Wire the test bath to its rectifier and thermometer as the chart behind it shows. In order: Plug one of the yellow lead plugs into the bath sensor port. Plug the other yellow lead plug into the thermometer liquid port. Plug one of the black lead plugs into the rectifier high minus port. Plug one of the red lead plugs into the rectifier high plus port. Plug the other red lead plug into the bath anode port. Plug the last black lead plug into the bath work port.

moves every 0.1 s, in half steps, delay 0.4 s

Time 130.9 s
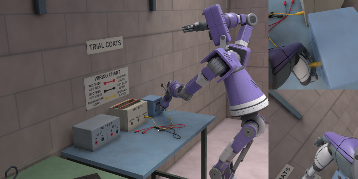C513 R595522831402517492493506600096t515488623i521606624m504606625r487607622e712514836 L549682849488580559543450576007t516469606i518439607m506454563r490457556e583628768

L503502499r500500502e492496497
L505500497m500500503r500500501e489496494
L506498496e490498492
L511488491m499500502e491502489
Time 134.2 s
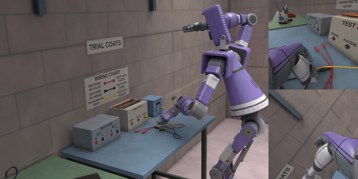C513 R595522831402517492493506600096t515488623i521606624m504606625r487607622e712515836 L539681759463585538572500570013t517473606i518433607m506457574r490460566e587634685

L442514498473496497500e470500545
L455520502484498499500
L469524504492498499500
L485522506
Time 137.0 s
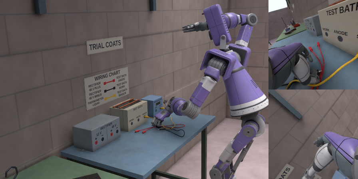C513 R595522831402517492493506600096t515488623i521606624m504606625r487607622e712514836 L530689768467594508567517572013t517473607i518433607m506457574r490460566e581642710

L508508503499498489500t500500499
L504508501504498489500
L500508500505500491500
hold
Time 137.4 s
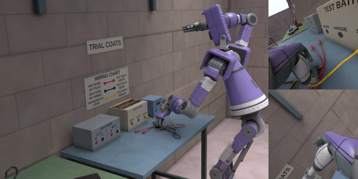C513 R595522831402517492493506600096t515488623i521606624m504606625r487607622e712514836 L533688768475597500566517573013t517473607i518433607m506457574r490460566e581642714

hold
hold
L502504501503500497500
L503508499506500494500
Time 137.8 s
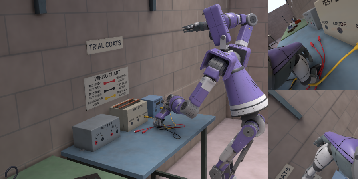C513 R595522831402517492493506600096t515488623i521606624m504606625r487607622e712514836 L534690769482598501566511574013t517473606i518433607m506457574r490460566e581642715

L503512499512500489500
L501512498513500487500t500498500i500502500
L501512498511500491500t500496500i500504500
L501508498508500494500i500504500
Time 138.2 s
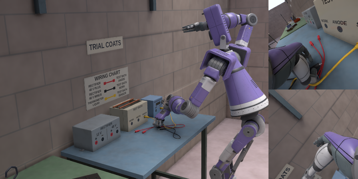C513 R595522831402517492493506600096t515488623i521606624m504606625r487607622e712514836 L534691769484599503566508574013t517473606i518433607m506457574r490460566e581642714

Lt500496500i500504500
L500504500
Lt500500499i500501500
Lt500495498i501506498m500500498r500500498
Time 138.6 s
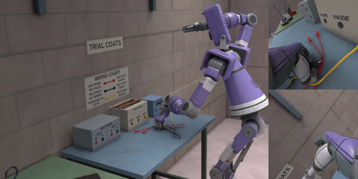C513 R595522831402517492493506600096t515488623i521606624m504606625r487607622e712514836 L535693769491599512567497575010t518471606i518436607m506457574r490460566e582643712

Lt501488494i502512494m500500497r500500497
Lt502481491i503516491m500500497r500500497
L500502500t502482491i503515492m500500497r500500497
Lm500500497r500500497
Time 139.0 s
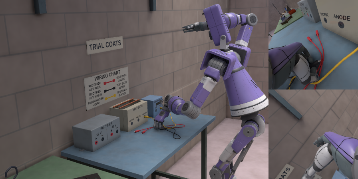C513 R595522831402517492493506600096t515488623i521606624m504606625r487607622e712514836 L535693769492599513566496575007t518469606i518438607m506457574r490460566e582642711

L500504500t502483492i502515492m500500497r500500497
L500506500t502483491i503516491m500500497r500499497
L500508500m500500497r500499497
hold
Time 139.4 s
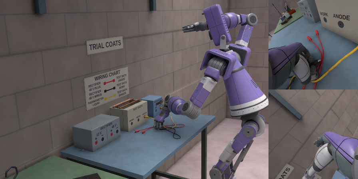C513 R595522831402517492493506600096t515488623i521606624m504606625r487607622e712514836 L535694769492599513567496575000t518465604i519442606m506457570r490460562e582643711

L501508498t502482490i503517491m500500497r500499498
hold
hold
Li503517490m500498499r500499499
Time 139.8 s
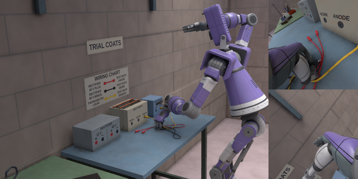C513 R595522831402517492493506600096t515488623i521606624m504606625r487607622e712514836 L535693769492599513567496575000t518464605i519442606m506457566r490459558e582643711

hold
hold
hold
L501506498
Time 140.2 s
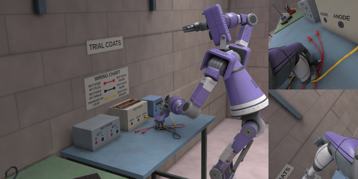C513 R595522831402517492493506600096t515488623i521606624m504606625r487607622e712514836 L535693769492599512566496575000t518464605i519442606m506457563r490458556e583643711

L499504496
L496498492
L493492489498500499500e490492492
L490486486497498501500
L487486481
L482490473500494500500
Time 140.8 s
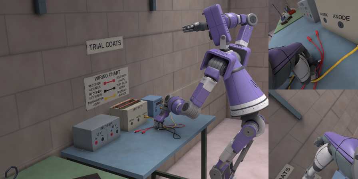C513 R595522831402517492493506600096t515488623i521606624m504606625r487607622e712514836 L535693769492599513567496574001t517464605i519442606m506455563r490457556e582643711

L479494468500492500500
L477496463500490500500
L475500462500490500500
L473500460500490500500
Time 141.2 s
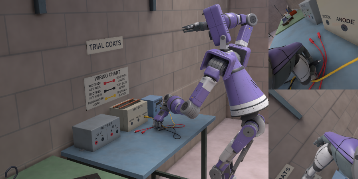C513 R595522831402517492493506600096t515488623i521606624m504606625r487607622e712515836 L533691766491599511566497575001t517464605i518442607m506455563r490457556e581641709

L474498458499490502500e492486479
L472496457499490502500
L468492456501492503500
L468490451503492503500
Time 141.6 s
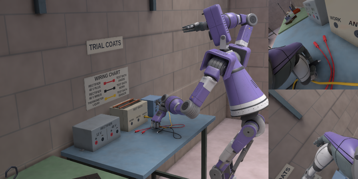C513 R595522831402517492493506600096t515488623i521606624m504606625r487607622e712515836 L528690758491599511561497579001t517464605i518442607m506455563r490457556e580639705

L466490449503494505500
L466490451503494505500
L466488455503494505500
L476492465503496505500e496482475
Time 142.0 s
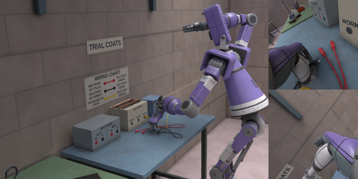C513 R595522831402517492493506600096t515488623i521606624m504606625r487607622e712514836 L522689748489599510555497584001t517464605i518442607m506455563r490457556e579637700

L485496476
L493498489501498503500
hold
L499500502500500500500
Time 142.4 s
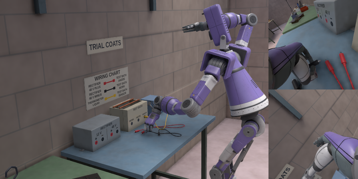C513 R595522831402517492493506600096t515488623i521606624m504606625r487607622e712514836 L514687738485598512551497586001t517464605i518442607m506455563r490457556e579633694

hold
hold
hold
L492500493
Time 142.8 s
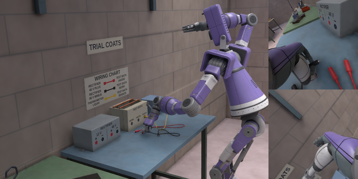C513 R595522831402517492493506600096t515488623i521606624m504606625r487607622e712514836 L512687735483598513550497587001t517464605i518442607m506455563r490457556e579631691

L482502485501502503500
L465504472503504503500
L452508461503504505500
L443508456504506506500
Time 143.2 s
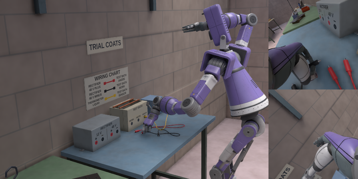C513 R595522831402517492493506600096t515488623i521606624m504606625r487607622e712514836 L512687735483598513550497587001t517464605i518442607m506455563r490457556e579631691

L439508455504506508500
L441508457504504508500
L443508462504504508500
L446508473504504508500
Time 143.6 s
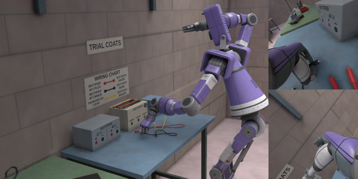C513 R595522831402517492493506600096t515488623i521606624m504606625r487607622e712514836 L505688730481597514552497586001t517464605i518442607m506455563r490457556e578630689

L451510484504502506500e484494516
L461510491504500506500
L468510494503500505500
L482514496
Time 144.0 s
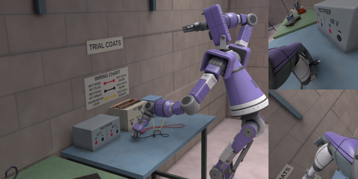C513 R595522831402517492493506600096t515488623i521606624m504606625r487607622e712514836 L492689721477596518555497584001t517464605i518442607m506455563r490457556e577627688

L494514500t502486492i503514492
L500512500t501495498i501505498
L500508500t500501500i500500501
Lt500501500i500499500
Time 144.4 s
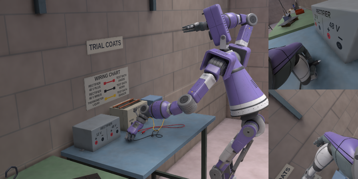C513 R595522831402517492493506600096t515488623i521606624m504606625r487607622e712514836 L483692718474594521556497583001t517464605i518442607m506455563r490457556e574627692

hold
hold
hold
hold
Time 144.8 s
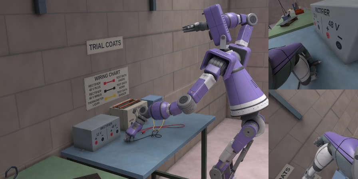C513 R595522831402517492493506600096t515488623i521606624m504606625r487607622e712514836 L482693718473594521556497583002t517466606i518442607m506455563r490457556e573628694

Lt501498500i500501501m500502511r500503510
Lt501490496i501508497m500502509r500502508
Lt502483491i503514492m500500504r500501503
Lt502481489i503516490m500500497r500500497
Lr500500497
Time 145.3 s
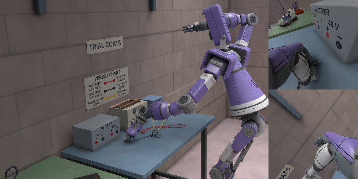C513 R595522831402517492493506600096t515488623i521606624m504606625r487607622e712514836 L482693718473594521556497583003t517466605i519441606m506455563r490457556e573628694

L502506501i503516491m500500497r500500497
L502506501t503483491m500500497r500499497
L502508501m500500497
L502508501500500500500
